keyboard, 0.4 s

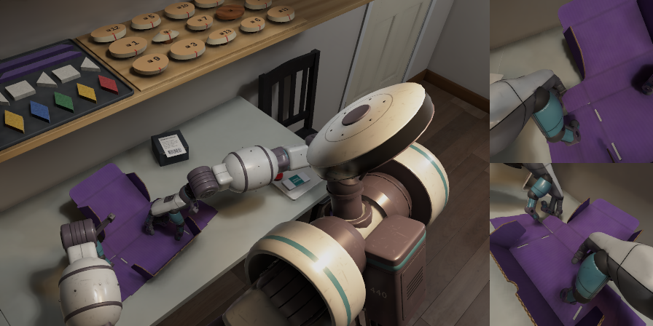R -180 1265 951, -4 98 -19, -98 0 19, 46, tips 21 12 153, 22 101 154, 9 54 91. L -359 1260 823, 38 92 -2, 76 -33 -57, 35, tips 23 -20 140, 23 -96 142, 9 -54 93. Base. Camera 2087, 5 69 72, 100 -7 0

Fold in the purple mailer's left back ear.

R> z3 L> d33 r22 s1 i5 q3 j10
